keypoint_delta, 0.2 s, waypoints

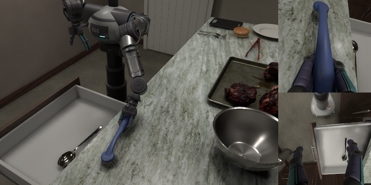R -268 460 975, 0 100 0, 87 0 -49, 83, tips 0 -50 96, 8 49 97, -8 49 97. L -59 614 598, -36 68 -64, -91 -9 41, 0, tips 0 -7 92, 8 1 95, -8 9 92. Camera 632, 0 60 80, 100 0 0

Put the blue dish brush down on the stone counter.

R500500500 L500500500t500506502i500497500m500494502
